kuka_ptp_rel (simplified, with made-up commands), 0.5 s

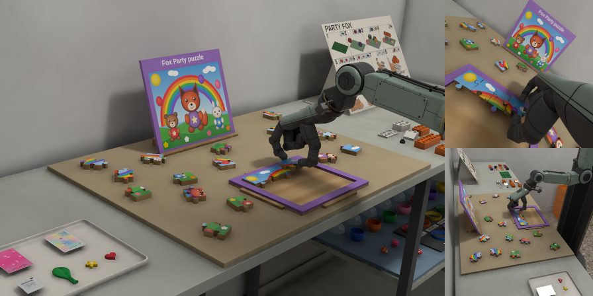R joints 29 -11 108 2 -60 1, 462 -182 31, 2 4 -100, 87 -50 0, 21, tips 23 28 130, 23 82 131, 8 54 76, -13 51 68. Torso joints 771. Base. Camera 302 1242 585, 21 -91 -35, -97 -25 6

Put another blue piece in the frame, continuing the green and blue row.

PTP_REL {A1 -0.05, A2 0.07, A3 -0.80, A4 -0.01, A5 0.73, A6 0.02}
GRIP(5.8)
